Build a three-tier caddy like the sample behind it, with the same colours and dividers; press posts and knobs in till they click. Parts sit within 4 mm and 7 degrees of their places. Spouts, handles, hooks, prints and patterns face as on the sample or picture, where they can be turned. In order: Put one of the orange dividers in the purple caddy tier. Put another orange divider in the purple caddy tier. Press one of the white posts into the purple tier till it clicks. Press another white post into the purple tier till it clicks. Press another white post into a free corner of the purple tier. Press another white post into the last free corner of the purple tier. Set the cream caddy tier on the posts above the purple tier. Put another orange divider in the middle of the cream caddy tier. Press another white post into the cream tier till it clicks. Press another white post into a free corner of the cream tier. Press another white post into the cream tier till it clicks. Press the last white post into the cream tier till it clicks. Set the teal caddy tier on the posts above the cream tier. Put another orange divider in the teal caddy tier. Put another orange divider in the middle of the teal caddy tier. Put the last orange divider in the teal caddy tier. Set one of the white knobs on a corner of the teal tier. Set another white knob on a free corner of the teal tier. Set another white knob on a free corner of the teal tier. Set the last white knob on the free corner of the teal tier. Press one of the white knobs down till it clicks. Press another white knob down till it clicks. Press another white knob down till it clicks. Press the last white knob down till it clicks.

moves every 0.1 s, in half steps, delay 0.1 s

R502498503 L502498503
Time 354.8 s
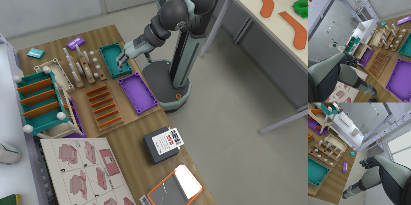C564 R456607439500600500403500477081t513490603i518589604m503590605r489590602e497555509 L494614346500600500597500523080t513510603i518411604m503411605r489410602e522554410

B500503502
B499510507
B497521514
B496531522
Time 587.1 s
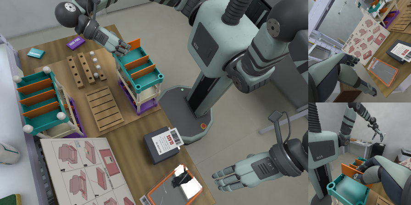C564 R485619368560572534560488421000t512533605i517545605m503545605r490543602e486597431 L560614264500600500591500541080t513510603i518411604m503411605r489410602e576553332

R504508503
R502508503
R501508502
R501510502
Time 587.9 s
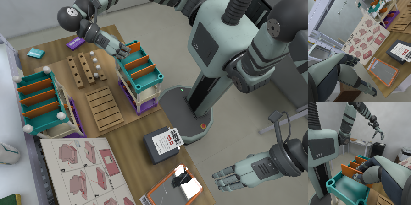C564 R485623368560572535560488421000t512533605i517545605m503545605r490543602e485598431 L560614264500600500591500541080t513510603i518411604m503411605r489410602e576553332

R501512502
R503512501
R504510503
R502510503
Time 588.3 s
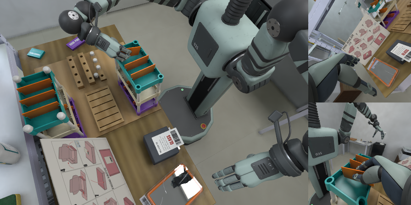C564 R485625368560572534560488421000t513533605i517545605m503545605r490542602e485599431 L560614264500600500591500541080t513510603i518411604m503411605r489410602e576553332

R502512503
R501498502
hold
hold
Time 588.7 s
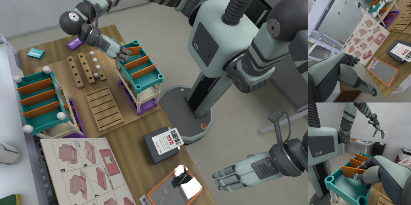C564 R485626368560572534560488421000t513533605i517545605m503545605r490542602e485599431 L560614264500600500591500541080t513510603i518411604m503411605r489410602e575554332

hold
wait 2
R502500503
R502502503t500505499i500496499
Rt500502500i500499500m500499500r500499500
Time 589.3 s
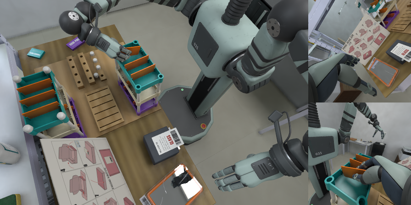C564 R485626368560572535560488421000t513533605i517545605m503545605r490542602e485599431 L560614264500600500591500541080t513510603i518411604m503411605r489410602e576553332

Rt500499500i500501500m500501500r500501500
hold
Ri500501500m500502500r500502500
Rt500499500i500501500r500502500
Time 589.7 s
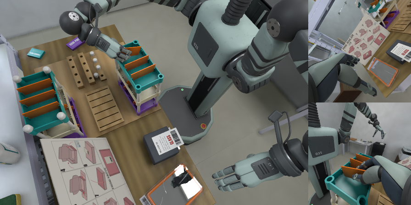C564 R485626368560572535560488421002t513531605i517547605m503546605r490544602e485599431 L560614264500600500591500541080t513510603i518411604m503411605r489410602e576553332

Rt500497500i500503500m500503500r500503500
Rm500503500r500503500
Rr500505500
hold
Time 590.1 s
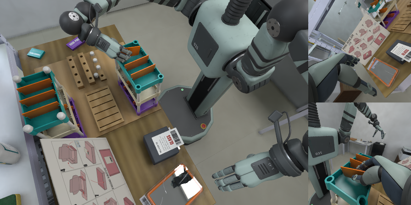C564 R485626368560572535560488421007t513529605i517549605m503549605r490547602e485599431 L560614264500600500591500541080t513510603i518411604m503411605r489410602e576553332

Rr500503500
R502498503497500504500
R504496503495500507500
R505494504490500515500m500501501
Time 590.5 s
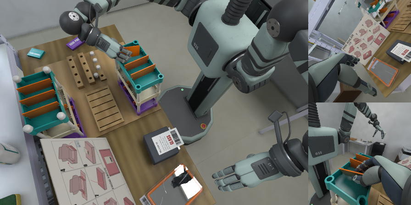C564 R485626368559573534560488421008t513528605i517550605m503549605r490550602e485598432 L560614264500600500591500541080t513510603i518411604m503411605r489410602e576553332

R506496506487500521500
R506494506484500525500m500501500
R507494505482502529500
R507494505480502530500
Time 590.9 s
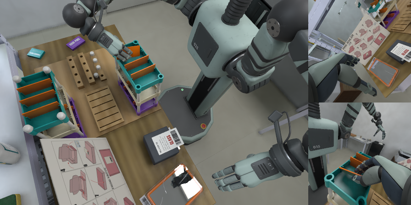C564 R485625368547584526561490422009t513528605i517550605m503550605r490550602e489588436 L560614264500600500591500541080t513510603i518411604m503411605r489410602e576553332

R508492507480502530500
R508494507480502530500
R507494505480502530500
R507494505481500531500
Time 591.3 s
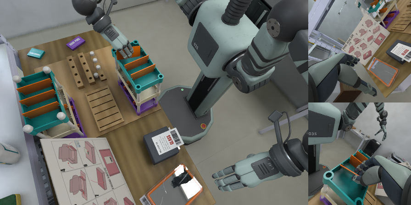C564 R486625368527596512562492422009t513528605i517550606m503550605r490550602e498574440 L560614264500600500591500541080t513510603i518411604m503411605r489410602e576554332

R507494505481500531500
R508494507480502530500
R507496508480502530500
R507496508480502530500
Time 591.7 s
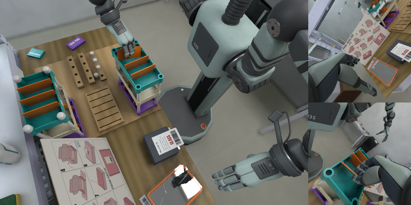C564 R487624369505600498563495422009t513528605i517550606m503550605r490550602e511563441 L560614264500600500591500541080t513510603i518411604m503411605r489410602e575554332

R507496505482502529500
R507496505483502528500
R506498506486502524500
R505498504489500518500
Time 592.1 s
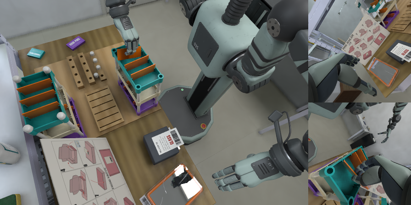C564 R487624369484598485563498422009t513528605i517550606m503550605r490550602e523556443 L560614264500600500591500541080t513510603i518411604m503411605r489410602e575554332

R504498503492500511500
hold
hold
hold
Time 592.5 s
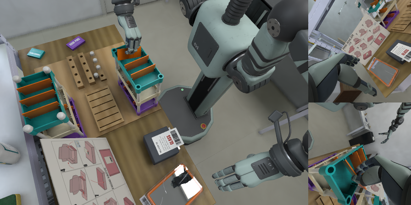C564 R487623369477596481562499422009t513528605i517550606m503550605r490550602e525555443 L560614264500600500591500541080t513510603i518411604m503411605r489410602e575554332

hold
hold
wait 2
R501500502497498499500
R502500503492498498500
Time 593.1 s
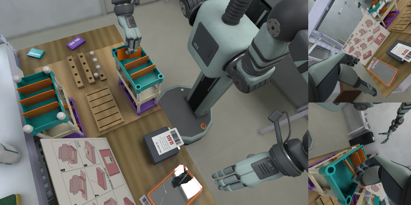C564 R487623369478596480563499422009t513528605i517550606m503550605r490550602e525555443 L560614264500600500591500541080t513510603i518411604m503411605r489410602e575554332

R500500504486496492500
R498500505480494488500
R498500505476492486500
R498502505472490483500
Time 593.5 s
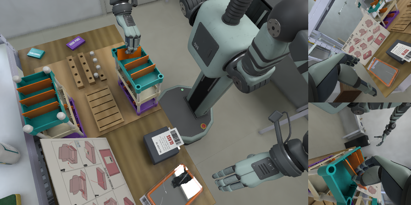C564 R487624369486593467565484426009t513528605i517550606m503550605r490550602e518558449 L560614264500600500591500541080t513510603i518411604m503411605r489410602e575554331

R500502504473490485500
R500502504477492488500
R502500503483494491500
R501500502490498494500
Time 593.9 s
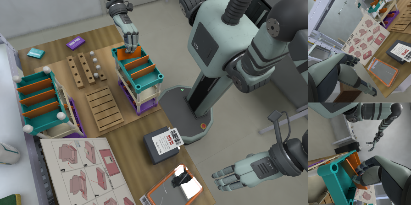C564 R487624369497588452567466434009t513528605i517550606m503550605r490550602e510565455 L560614264500600500591500541080t513510603i518411604m503411605r489410602e575554332

hold
R503498501499500498500
Rt500503500i500498500m500499500r500499500
Rt500506500i500494500m500495500r500495500
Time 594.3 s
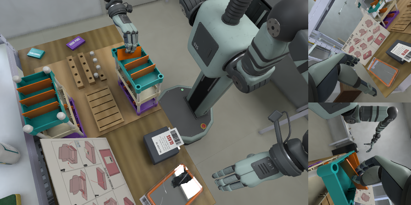C564 R487624369499587450567464435007t513530605i517549606m503550605r490550602e509566455 L560614264500600500591500541080t513510603i518411604m503411605r489410602e575554332

Rt500506500
Rt500506499i500494499m500495500r500495500
Rt500501499i500498499m500495500r500495500
Rt500505498i500496498m500500499r500494500
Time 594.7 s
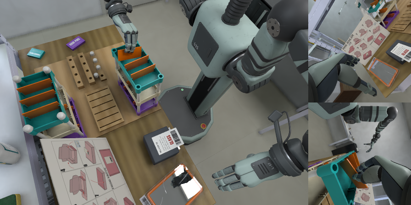C564 R487624369499587450567464435000t513532605i518546606m503544606r490543602e509566455 L560614264500600500591500541080t513510603i518411604m503411605r489410602e575554332

R501498502t501510497i500494498m500500499
R501488502t501512496i500494498
R501478502m500499499
R503476501503500501500i499493498
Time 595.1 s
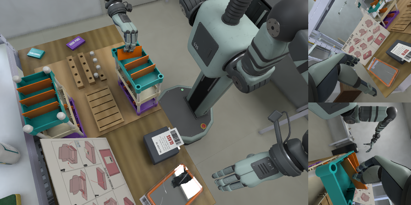C564 R487622369499587450567464435000t513534605i518546606m503545604r489541603e509565456 L560614264500600500591500541080t513510603i518411604m503411605r489410602e575554332

R503480498509500500500t500510497m500499500r501497499
R504486495519500501500i499492497
R504492495526502501500
R504492495531504501500
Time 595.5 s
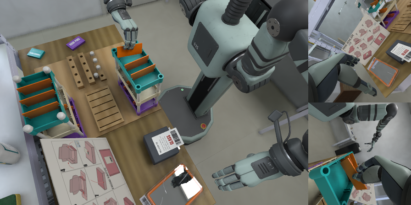C564 R487619369498592461566472431000t513533605i518545606m503544605r490541603e512563452 L560614264500600500591500541080t513510603i518411604m503411605r489410602e575554332

R504492495534504499500
R503494494537502500500
R503496494537502500500
R502496495532504500500
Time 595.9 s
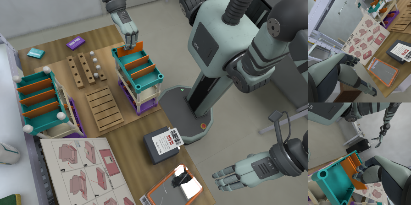C564 R488618368498599486565491424000t513533605i518545606m503544605r490541603e514561444 L560614264500600500591500541080t513510603i518411604m503411605r489410602e575554332

R503496496528504500500
R503496498521502500500
R503498501512500500500
R501498502504500500500
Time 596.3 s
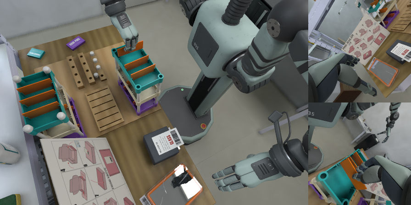C564 R488618367498600502563503423000t513533605i518545606m503544605r490541603e514561439 L560614264500600500591500541080t513510603i518411604m503411605r489410602e575554332

hold
R501498502500500500500
hold
hold
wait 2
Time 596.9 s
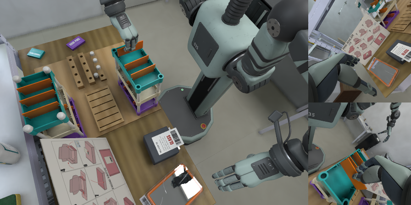C564 R488617367498600502563503423000t513533605i518545606m503544605r490541603e514561439 L560614264500600500591500541080t513510603i518411604m503411605r489410602e575554332

R502502503497498499500
R502504503496496500500
R501506506493494499500
R501508506490494499500
R500508504492494498500
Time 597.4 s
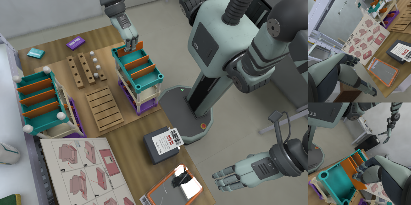C564 R488618368498600498566500425000t513533605i518545606m503544605r490541603e513561440 L560614264500600500591500541080t513510603i518411604m503411605r489410602e575554332

R502506503495496498500i499494498r500497498
hold
hold
hold
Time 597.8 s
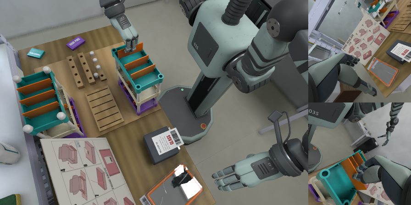C564 R488620368499600495568497426000t513534605i517546606m503544605r489540602e512562441 L560614264500600500591500541080t513510603i518411604m503411605r489410602e575554332

Rt499509497i500492497
hold
hold
hold
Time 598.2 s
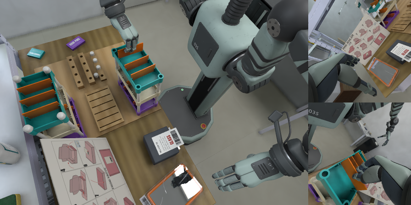C564 R488620368499600495568497426000t513533605i518546606m503544605r489540602e512562441 L560614264500600500591500541080t513510603i518411604m503411605r489410602e575554332

R501498502
R499496503500498500500
R498498505502492499500
R497500506504486495500
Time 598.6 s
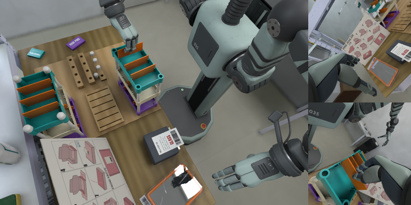C564 R488619368500600496570497429000t513533605i518546606m503544605r489540602e511563440 L560614264500600500591500541080t513510603i518411604m503411605r489410602e575554332

hold
R497500504502496499500
hold
hold
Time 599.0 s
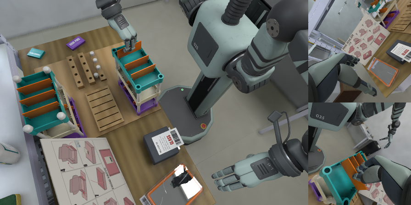C564 R487620368501600498572497431000t513533605i518546606m503544605r489540602e509565440 L560614264500600500591500541080t513510603i518411604m503411605r489410602e575554332

hold
hold
hold
R505500502500502500500
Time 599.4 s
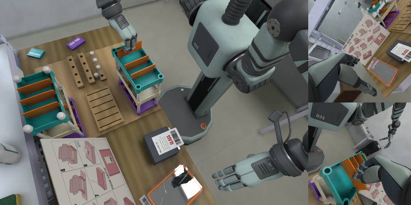C564 R487620368501600498572497431000t513533605i518546606m503544605r489540602e509565440 L560614264500600500591500541080t513510603i518411604m503411605r489410602e575554332

R507502501503504501500
R507502501503504501500
R504502500500502500500
R503502501
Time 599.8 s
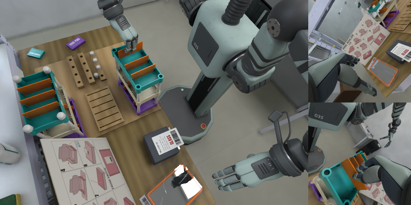C564 R488620368501600499571498430000t513533605i518546606m503544605r489540602e510564439 L560614264500600500591500541080t513510603i518411604m503411605r489410602e575554332

R502502499
R503502498
hold
hold
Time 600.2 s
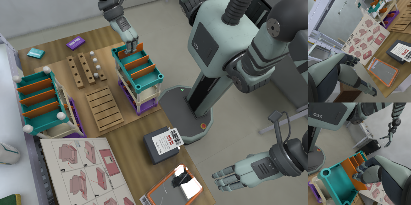C564 R488621367501600498571498430000t513533605i518546606m503544605r489540602e510564439 L560614264500600500591500541080t513510603i518411604m503411605r489410602e575554332

R500502504
hold
R502504503
hold
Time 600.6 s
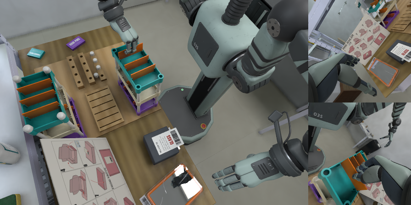C564 R488622368501600498571498430000t513533605i518546606m503544605r489540602e510564439 L560614264500600500591500541080t513510603i518411604m503411605r489410602e575554332

hold
hold
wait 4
R502506503
R500514504
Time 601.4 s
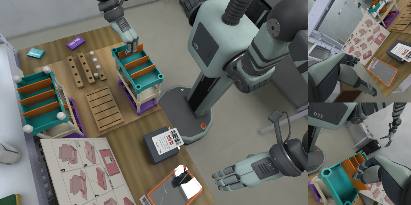C564 R488622368501600498571498430000t513533605i518546606m503544605r489540602e510564439 L560614264500600500591500541080t513510603i518411604m503411605r489410602e575554332

R501518502
R501516502
R502512503
R502508503
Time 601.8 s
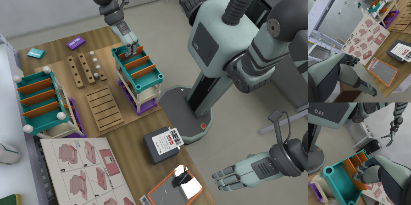C564 R488625368501600498571498430000t513533605i518546606m503544605r489540602e510564438 L560614264500600500591500541080t513510603i518411604m503411605r489410602e575554332

R503504501
hold
hold
hold
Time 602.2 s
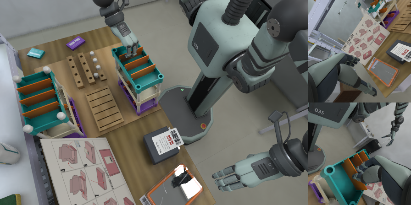C564 R488626368501600498571498430001t513532606i518546606m503544605r489540602e510564437 L560614264500600500591500541080t513510603i518411604m503411605r489410602e575554332

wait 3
Rt499505499i500496499r500499500
Rt500501500i500499500r500499500
Rt500499500i500501500m500501500r500501500
hold
Rt500499499i500501499m500502500r500502500
Ri500502500m500502500r500502500
Rt500495499i500506499m500505500r500506500
Rt500493500i500507500m500508501r500512501
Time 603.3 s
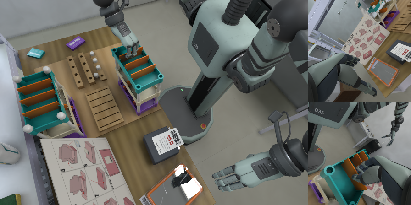C564 R488626368501600498571498430005t513530605i518549606m503547604r489543602e510564437 L560614264500600500591500541080t513510603i518411604m503411605r489410602e575554332

Rt500494500i500505500m500506501r500510500
Rt500497500i500502500r500507500
hold
Rt500501500
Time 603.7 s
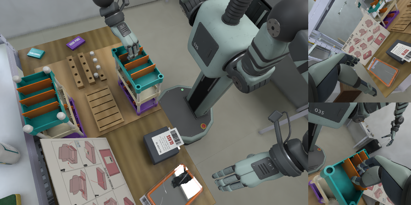C564 R488626368501600498571498430016t513525605i518553605m503553605r489553602e510564437 L560614264500600500591500541080t513510603i518411604m503411605r489410602e575554332

R502494503
R502482503
R499464503
R494450506
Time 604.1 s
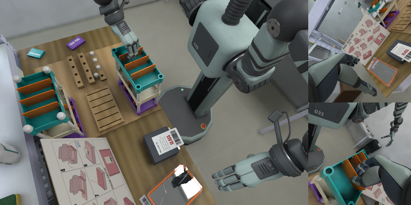C564 R488622368501600498571498430015t513526605i518553605m503553605r489554602e510564439 L560614264500600500591500541080t513510603i518411604m503411605r489410602e575554332

R490452510500502500500t500497500i500503500m500503500r500503500
R485472515500506500500t500493500i500506500m500507500r500507500
R479490519500510500500t500492500i500507500m500508500r500508500
R470504524500518500500
